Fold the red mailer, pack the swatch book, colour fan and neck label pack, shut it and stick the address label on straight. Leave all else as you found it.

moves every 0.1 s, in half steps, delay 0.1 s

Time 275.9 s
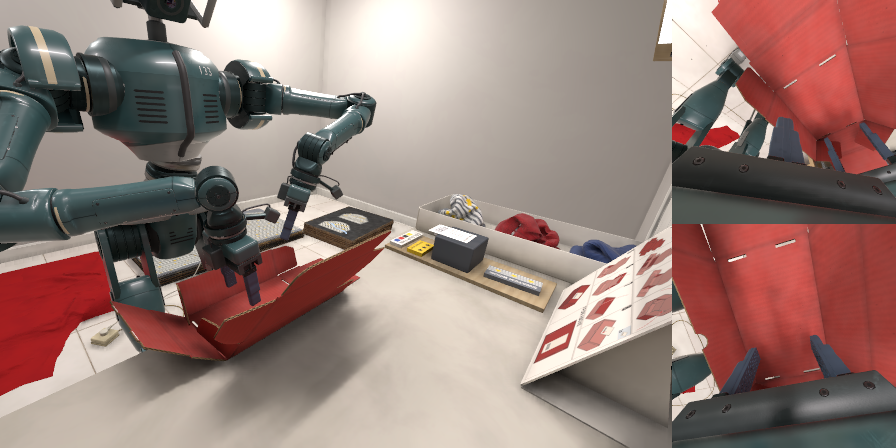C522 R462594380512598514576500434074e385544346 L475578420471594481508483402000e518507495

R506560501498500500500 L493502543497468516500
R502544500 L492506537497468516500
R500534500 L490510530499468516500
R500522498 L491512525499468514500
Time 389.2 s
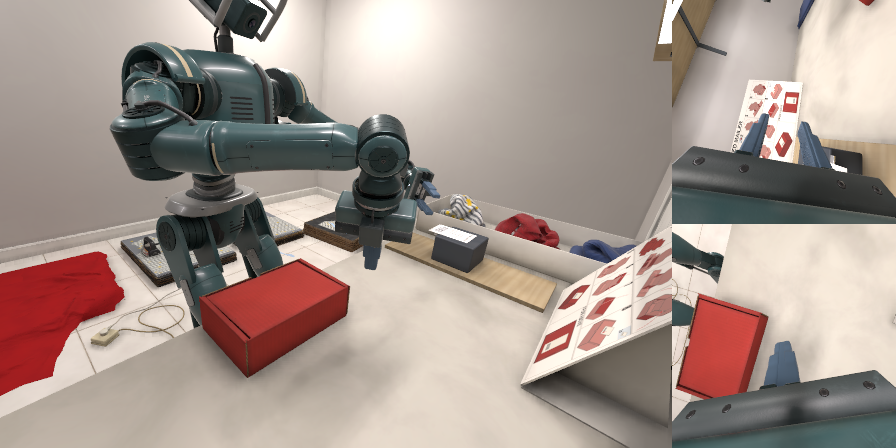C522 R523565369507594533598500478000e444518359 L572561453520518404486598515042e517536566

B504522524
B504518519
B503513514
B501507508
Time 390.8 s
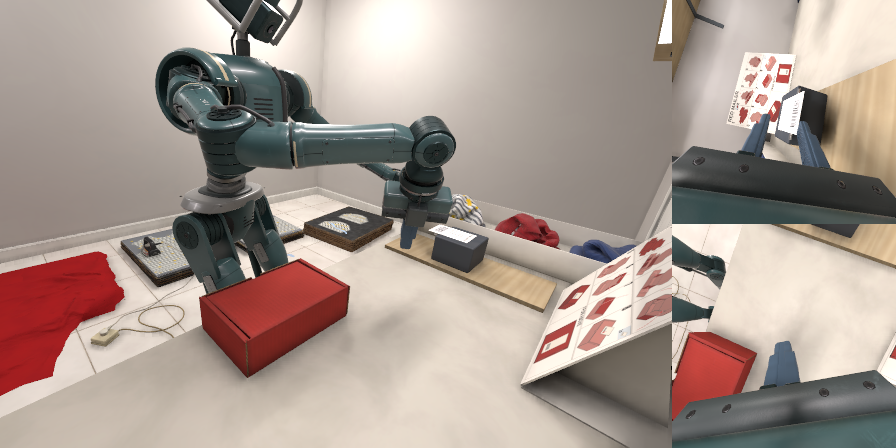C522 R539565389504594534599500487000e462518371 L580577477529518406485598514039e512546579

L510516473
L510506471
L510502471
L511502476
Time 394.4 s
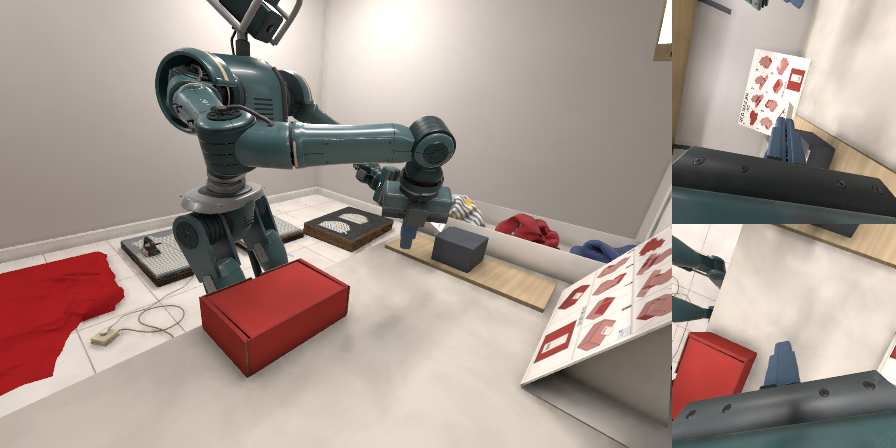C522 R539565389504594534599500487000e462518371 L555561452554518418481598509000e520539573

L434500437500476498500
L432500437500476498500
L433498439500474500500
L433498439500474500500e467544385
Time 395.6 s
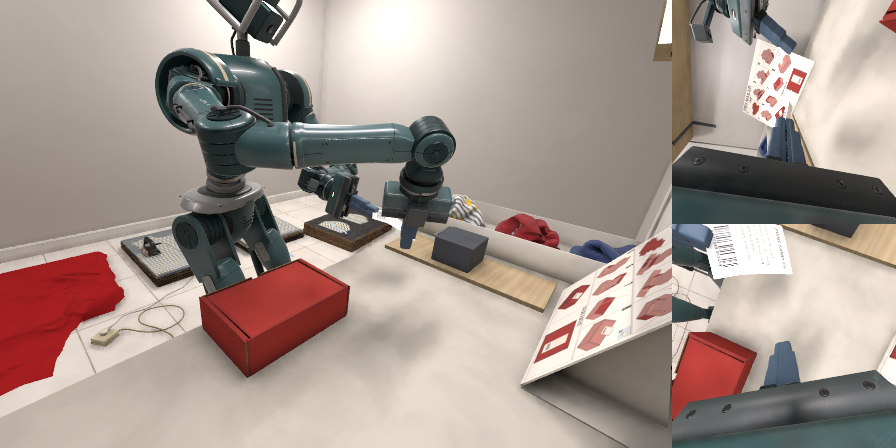C522 R539565389504594534599500487000e462518371 L529561428578518440479598502000e511559532

B500500488
B500500475
B500500463
B500499452
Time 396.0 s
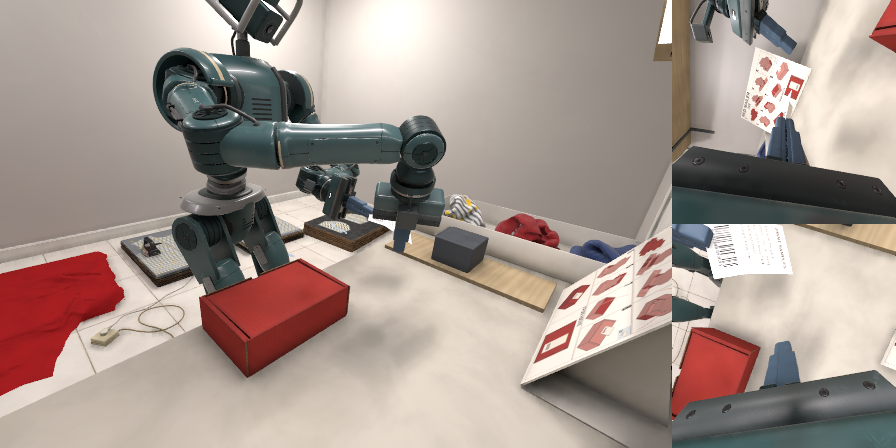C522 R533565383506594533598500482000e457518370 L526561423575518436479598503000e512559529

B499499442
B499500434
B500500429
B500500426
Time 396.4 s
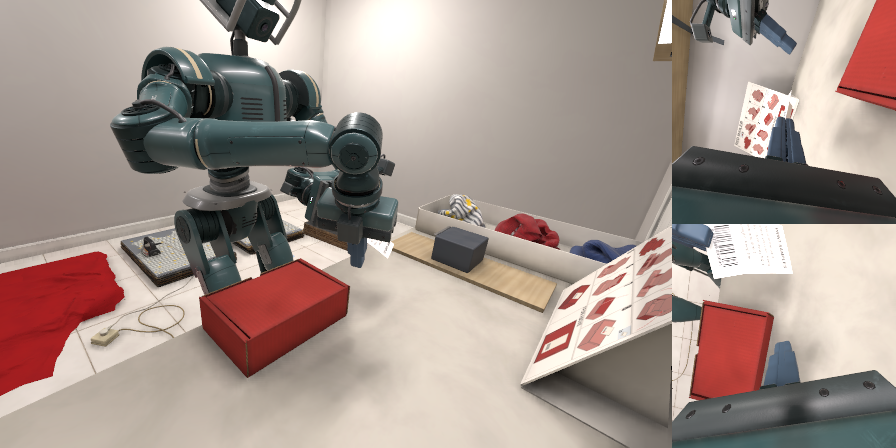C522 R511565365512594532593500464000e435518367 L511561406562518423480598507000e517559514

B499500426
B499500427
B500499430
B500499437
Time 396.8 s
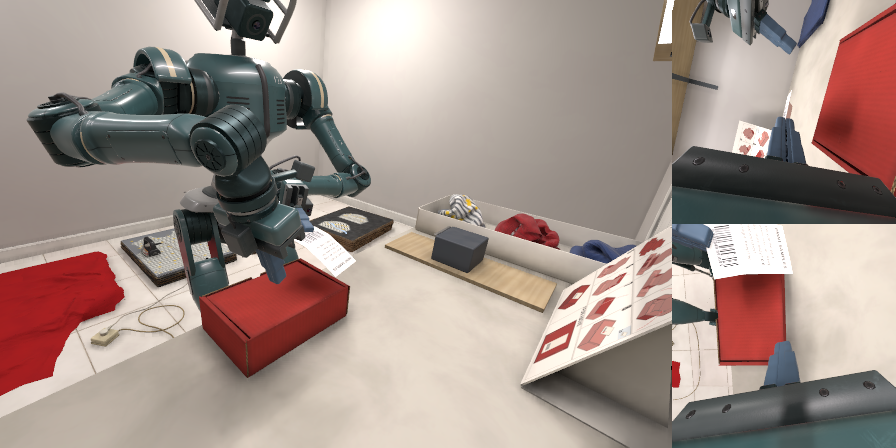C522 R480565350519594528583500444000e406518368 L489561390543518411483598511000e519559493

B500500446
B500500456
B500500467
B500500479
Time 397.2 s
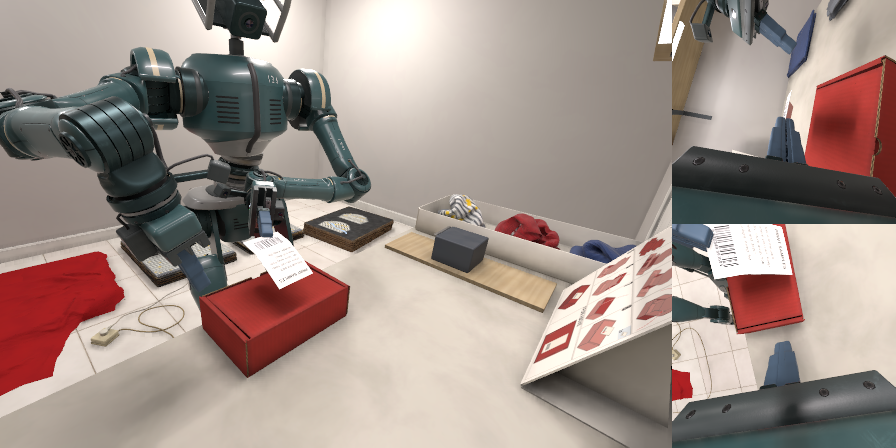C522 R456565343523594525573500432000e385518374 L472561381529518406484598514000e517559478

B500500491
hold
hold
hold
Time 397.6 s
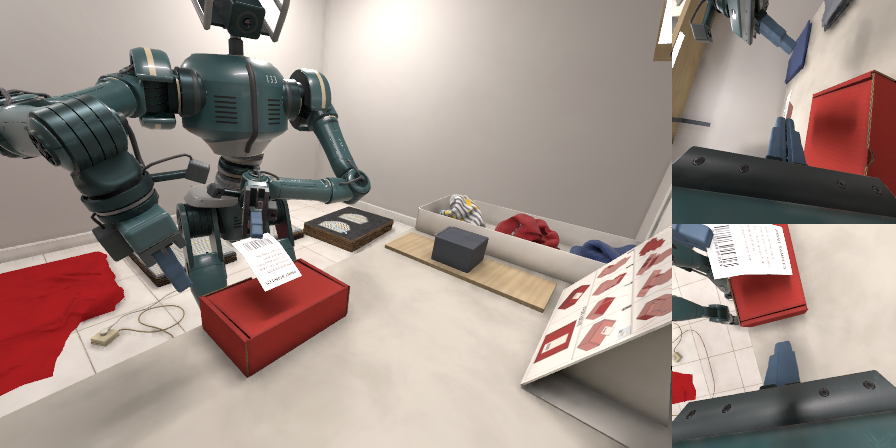C522 R452565343524594524571500430000e380518375 L469561380526518405485598514000e516559474

hold
R533510525498500502500 L505544505
R567522549495500503500 L508582512
R581526560495500505500 L507578514
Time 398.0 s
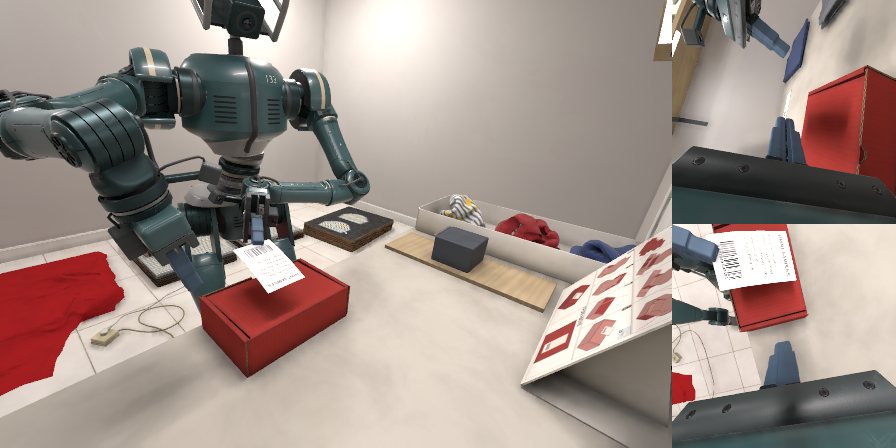C522 R455566345524594524571500430000e382519375 L469565380526518405485598514000e516560476

R579524560495500505500 L500554508
R578528557497498505500 L497538505e493506505
R574532556497498504500 L495528505
R563548550495500503500 L497524504
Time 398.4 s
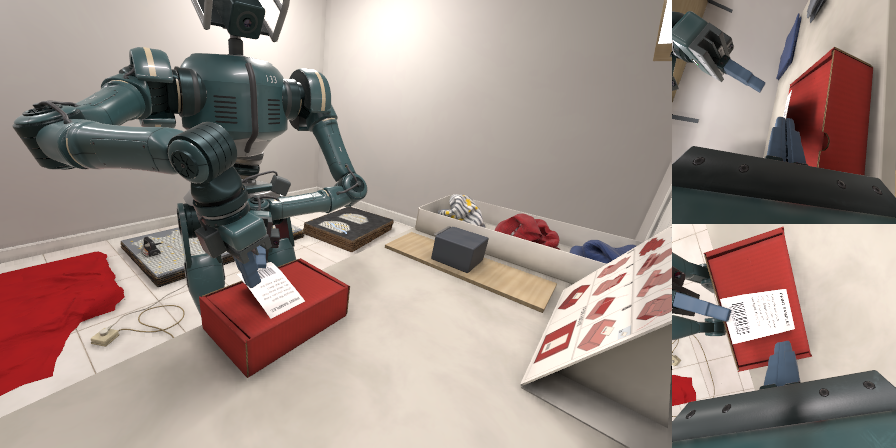C522 R475573359519596521572501431000e393522376 L470579383526518405485598514000e515563480

R545562540 L495522503
R522562523 L495514503
R505552507500500500500 L498504502
R498540502 L500500500
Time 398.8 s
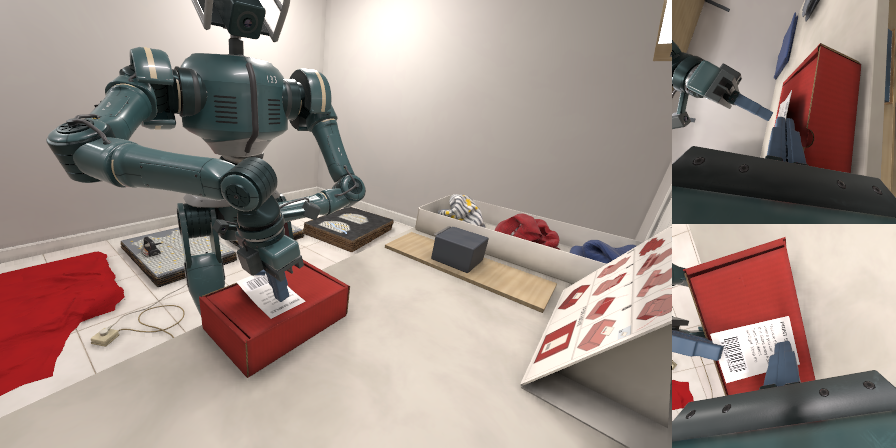C522 R483583366518597519572500431000e401527379 L469583383526518405485598514000e514564481

R498528500
R498516500
hold
hold
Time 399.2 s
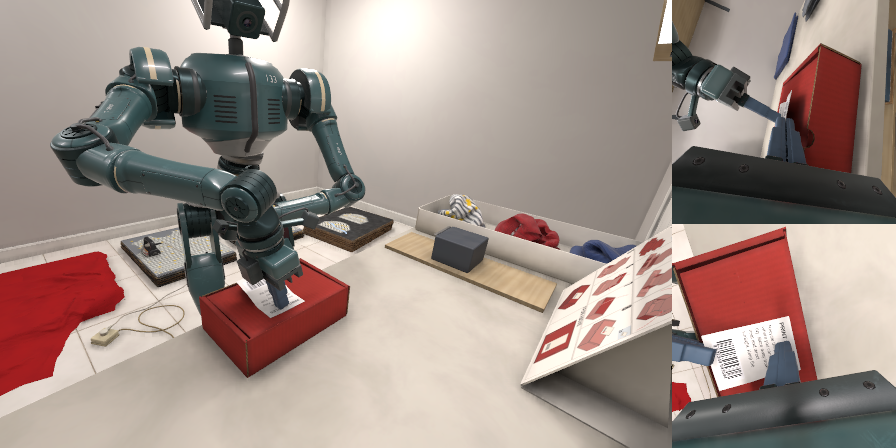C522 R483588367518597519572500431000e402529380 L469583383526518405485598514000e514564481

L500496500
L500492500
hold
L500498502500500500514
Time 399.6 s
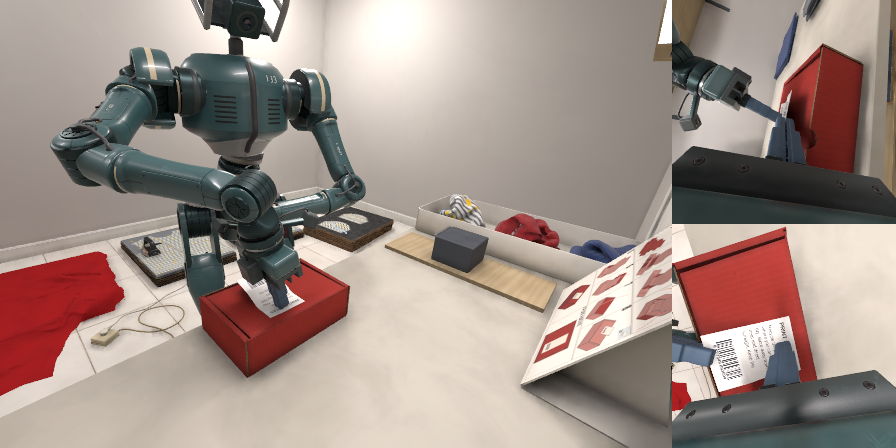C522 R483588367518597519572500431000e402529380 L469582383526518405485598514000e514564481

hold
hold
L500500498
L500500500
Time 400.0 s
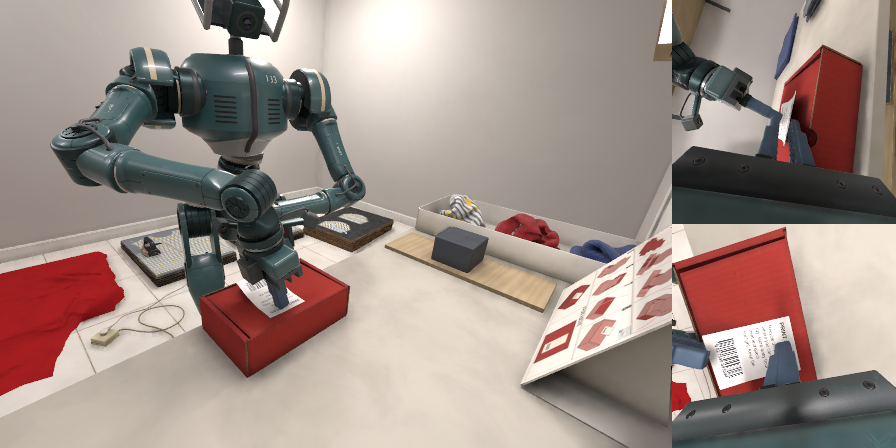C522 R483588367518597519572500431000e402529380 L469582384526518405485598514014e514564481

L494500517
L488500536
L493492552
L501480562500500500506e522502529
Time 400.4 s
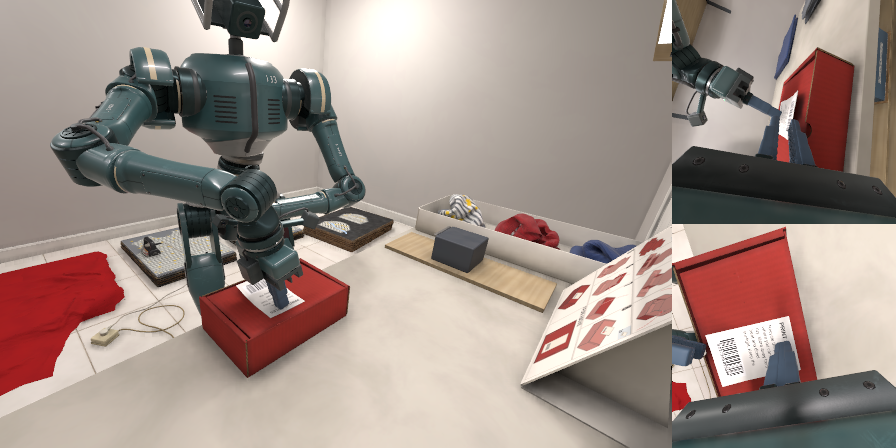C522 R483588367518597519572500431000e402529380 L467581389526518405485598514014e514565483

L515464564
L526454561500498500514
L530452553
R498514500 L529452547500500500516
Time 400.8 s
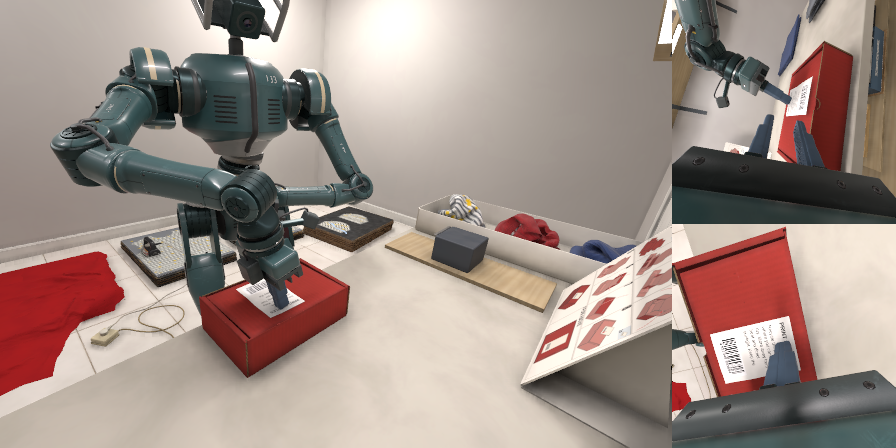C522 R483588367518597519572500431000e402529380 L471573403526518405485598514032e521565491

R495500503 L530454543
R488486510500500502513 L529454539500500500516e532482521
R467482530 L527454538e531480519
R449488547500500500526 L523456537500500500516e526482520
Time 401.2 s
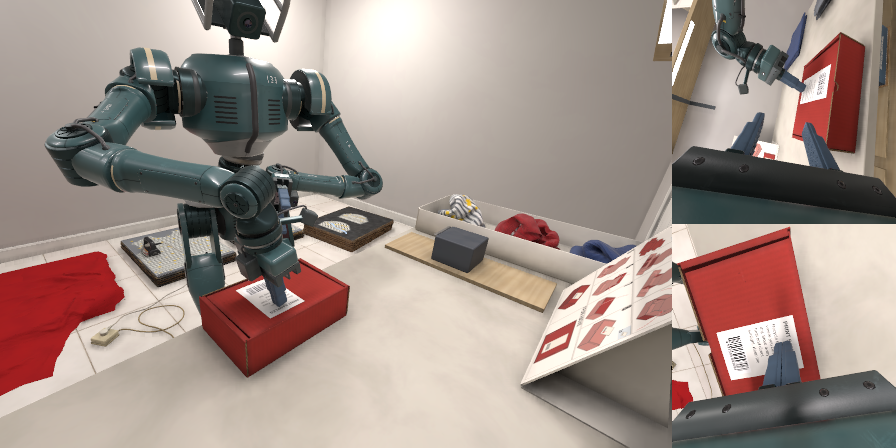C522 R481586368518597518572500431004e400529379 L477563413526518405485598515057e529562497

R452504543 L514474523
R469514530500500500513 L505492507
R487522516
R495522503
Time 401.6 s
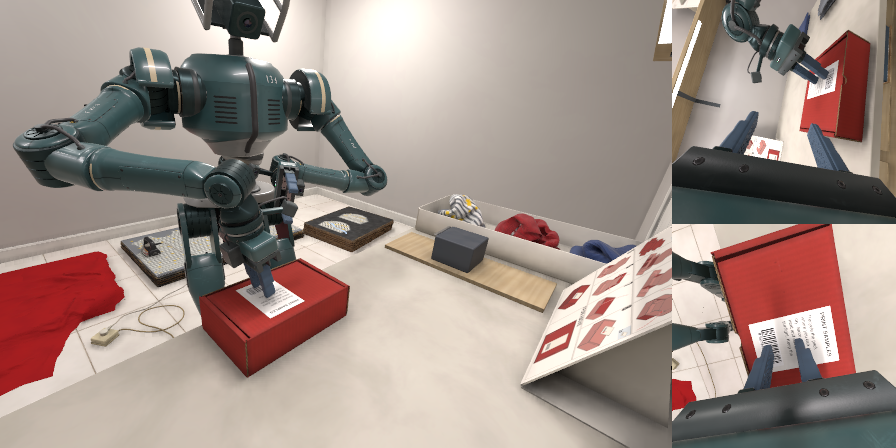C522 R472587377518597518572500431030e389530378 L479558417526518405485598515070e533559500

R500514500
hold
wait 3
L502502498
hold
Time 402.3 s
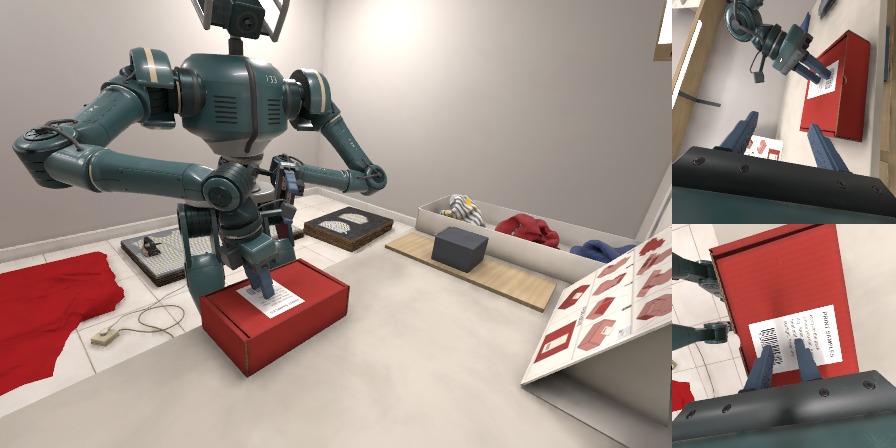C522 R472588377519597518572499431030e388530379 L479558417526518405485598515070e532559500

hold
hold
R496472499
R493432492
R484416470
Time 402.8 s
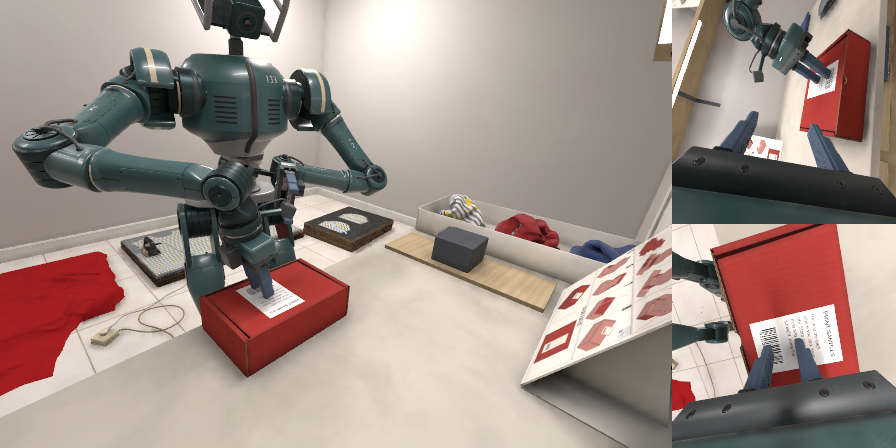C522 R472586377518597518572500431030e388529378 L479558417526518405485598515070e533559500

R468428450502500500512
R460442438
R459450432500500500523
R459454432
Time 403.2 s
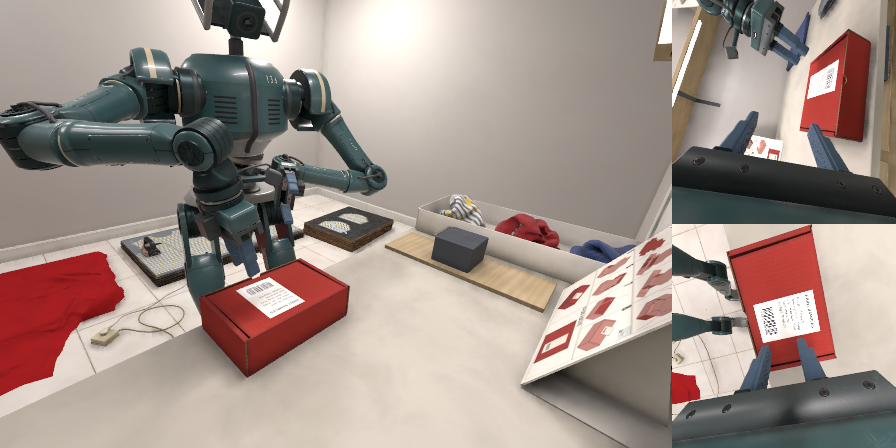C522 R466570367518597519572500430041e383522376 L479558417526518405485598515070e533559500

R457456434500500500518
R455458433
R460462436500500500516
R478476461
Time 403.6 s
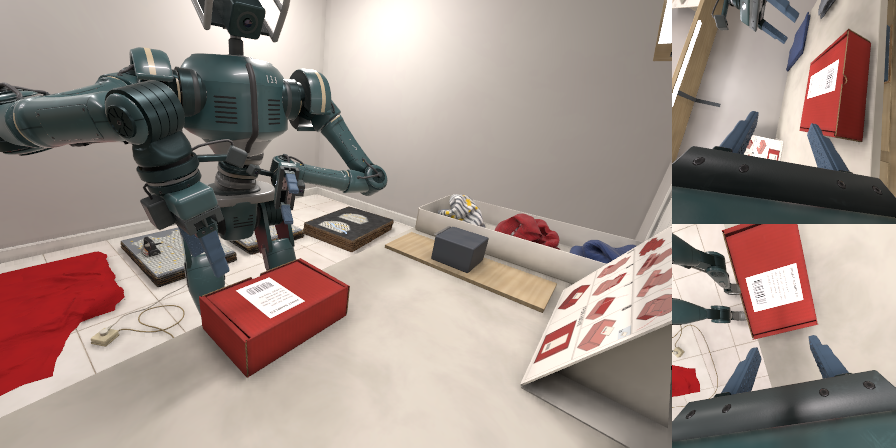C522 R456560352518597519572500430068e380516375 L479558417526518405485598515070e533559500

R492494488
hold
R500502500500500500500
hold
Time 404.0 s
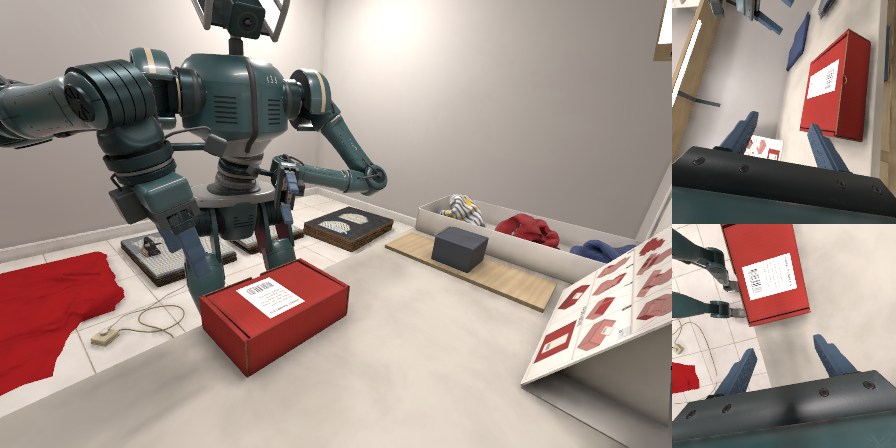C522 R453557347518597518572500430080e379515375 L480558417526518405485598515070e533559500

hold
hold
hold
R500500502
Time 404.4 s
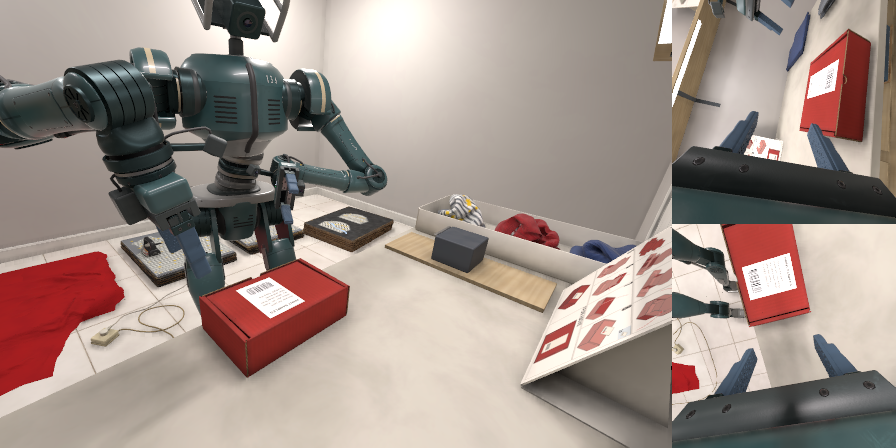C522 R453557347518597519572500430080e379515375 L479558417526518405485598515070e533559500

hold
hold
hold
hold
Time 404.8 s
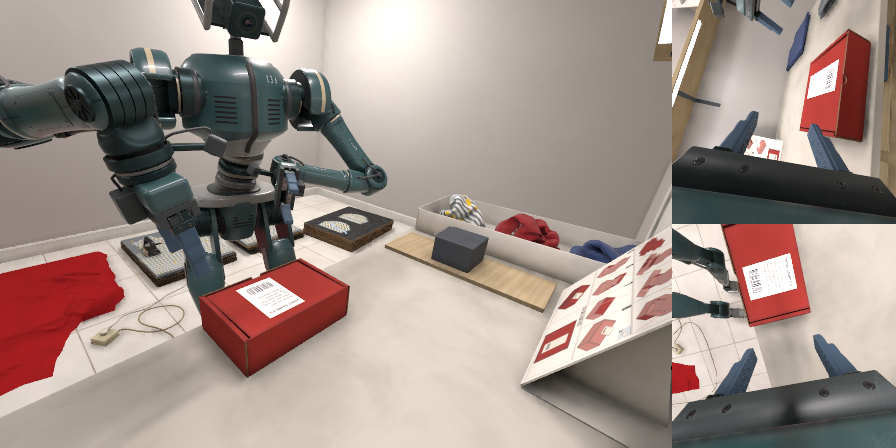C522 R453557347518597519572500431080e379515375 L479558417526518405485598515070e533559500

done
